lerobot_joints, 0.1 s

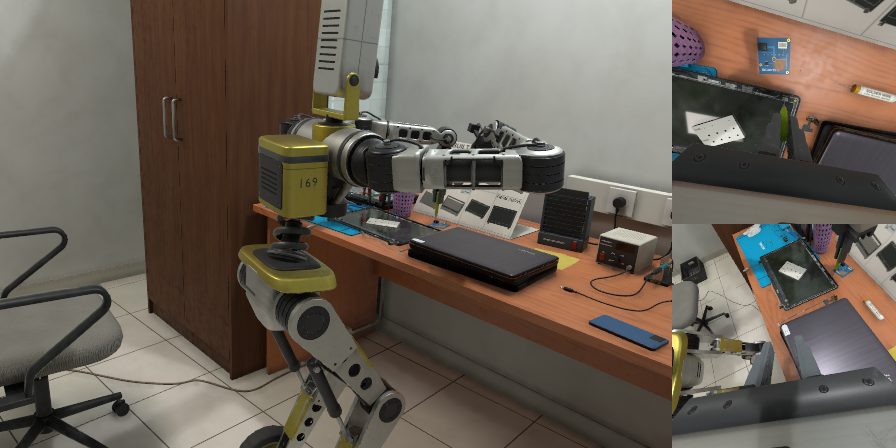R joints 99 54 -90 118 -59 54 -32, 379 -55 998, 0 71 -71, 100 0 0, 30. L joints 90 28 -95 56 -88 87 -140, 584 237 865, -1 3 -100, 22 -97 -3, 10. Torso joints 339. Base. Camera -632 -1185 1320, 48 83 -29, 87 -49 4
{"right_j1.pos": 99.3, "right_j2.pos": 54.2, "right_j3.pos": -90.4, "right_j4.pos": 118.4, "right_j5.pos": -59.3, "right_j6.pos": 53.9, "right_j7.pos": -32.4, "right_grip.pos": 27, "left_j1.pos": 90.4, "left_j2.pos": 28.2, "left_j3.pos": -95.5, "left_j4.pos": 55.5, "left_j5.pos": -87.9, "left_j6.pos": 87.1, "left_j7.pos": -139.9, "left_grip.pos": 9, "t1.pos": 339.3, "forward.pos": 0.0, "left.pos": 0.0, "turn_left.pos": 0.0}

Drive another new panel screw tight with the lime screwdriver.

{"right_j1.pos": 99.3, "right_j2.pos": 54.2, "right_j3.pos": -90.4, "right_j4.pos": 118.4, "right_j5.pos": -59.4, "right_j6.pos": 53.9, "right_j7.pos": -32.4, "right_grip.pos": 27, "left_j1.pos": 90.7, "left_j2.pos": 28.3, "left_j3.pos": -95.3, "left_j4.pos": 55.8, "left_j5.pos": -88.0, "left_j6.pos": 87.4, "left_j7.pos": -110.2, "left_grip.pos": 0, "t1.pos": 339.4, "forward.pos": 0.0, "left.pos": 0.0, "turn_left.pos": 0.0}
